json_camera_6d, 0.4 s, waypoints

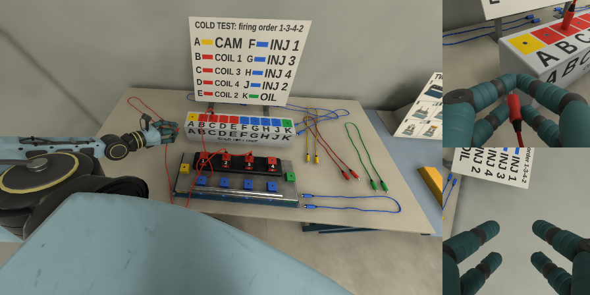R 454 -111 252, -33 -67 66, -16 -65 -74, 30, tips 19 -23 131, 19 23 131, -19 23 131, -19 -23 131. L -195 -78 611, 62 -35 70, 75 54 -39, 0, tips 19 5 130, 19 -6 130, -19 -14 131, -19 11 130. Base. Head 25 58. Camera 1393, 0 -53 -85
{"right": {"position": [0.454, -0.111, 0.252], "rotation": [-0.930, 0.350, -0.114, -0.156, -0.654, -0.740], "gripper": 0.030, "thumb": [0.019, -0.023, 0.131], "index": [0.019, 0.023, 0.131], "middle": [-0.019, 0.023, 0.131], "ring": [-0.019, -0.023, 0.131]}, "left": {"position": [-0.195, -0.078, 0.611], "rotation": [0.245, -0.766, -0.595, 0.746, 0.540, -0.389], "gripper": 0.000, "thumb": [0.019, 0.005, 0.130], "index": [0.019, -0.006, 0.130], "middle": [-0.019, -0.014, 0.131], "ring": [-0.019, 0.011, 0.130]}, "base": [0.000, 0.000, 0.000], "head": [0.430, 1.013]}

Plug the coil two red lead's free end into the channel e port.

{"right": {"position": [0.454, -0.111, 0.252], "rotation": [-0.930, 0.350, -0.114, -0.156, -0.655, -0.740], "gripper": 0.030, "thumb": [0.019, -0.023, 0.130], "index": [0.019, 0.023, 0.131], "middle": [-0.019, 0.023, 0.131], "ring": [-0.019, -0.023, 0.131]}, "left": {"position": [-0.132, -0.160, 0.552], "rotation": [0.173, -0.968, -0.180, 0.809, 0.244, -0.535], "gripper": 0.000, "thumb": [0.019, -0.004, 0.125], "index": [0.019, 0.009, 0.122], "middle": [-0.019, 0.006, 0.123], "ring": [-0.019, -0.006, 0.123]}, "base": [0.000, 0.000, 0.000], "head": [0.430, 1.013]}
